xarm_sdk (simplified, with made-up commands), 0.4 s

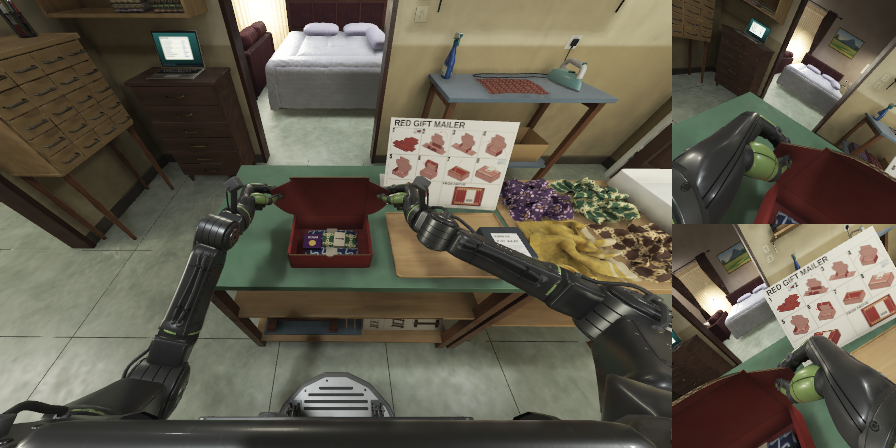R 583 -129 975, 56 70 -44, 79 -62 0, 0, tips 14 41 124, 24 52 126, 6 56 124, -10 41 57, -22 42 51. L 586 165 974, 57 -70 -43, -78 -63 -1, 0, tips 13 -40 123, 23 -51 124, 8 -54 125, -10 -43 56, -22 -42 51. Base. Head 0 49. Camera 100 0 1401, 66 0 -75, 0 -100 0
right.set_servo_cartesian([583.2, -129.2, 975.3, 179.4, -63.8, 52.3])
right.set_gripper_position(0)
right.move_thumb(14.1, 40.9, 123.8)
right.move_index(23.5, 51.6, 125.8)
right.move_middle(6.4, 56.4, 124.2)
right.move_ring(-9.6, 41.4, 56.6)
right.move_little(-21.8, 41.8, 51.5)
left.set_servo_cartesian([585.7, 165.4, 974.1, -178.4, -64.3, -52.4])
left.set_gripper_position(0)
left.move_thumb(13.2, -40.1, 122.8)
left.move_index(23.1, -51.2, 124.3)
left.move_middle(8.3, -54.0, 125.4)
left.move_ring(-9.9, -42.9, 56.2)
left.move_little(-21.7, -41.6, 51.2)
base.move(0.0, 0.0, 0.0)
head.move(0.0, 48.8)

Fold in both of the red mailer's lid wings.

right.set_servo_cartesian([569.8, -119.4, 973.8, 178.5, -65.1, 36.0])
right.move_thumb(17.7, 61.9, 114.7)
right.move_index(20.6, 37.5, 119.9)
right.move_middle(5.8, 50.2, 121.3)
right.move_ring(-10.6, 42.3, 55.7)
right.move_little(-21.8, 41.7, 50.6)
left.set_servo_cartesian([570.9, 154.5, 973.0, -179.0, -65.2, -34.7])
left.set_gripper_position(1)
left.move_thumb(15.8, -59.4, 115.3)
left.move_index(21.4, -44.2, 121.3)
left.move_middle(5.0, -41.3, 117.9)
left.move_ring(-10.0, -43.1, 56.1)
left.move_little(-21.0, -40.7, 51.8)
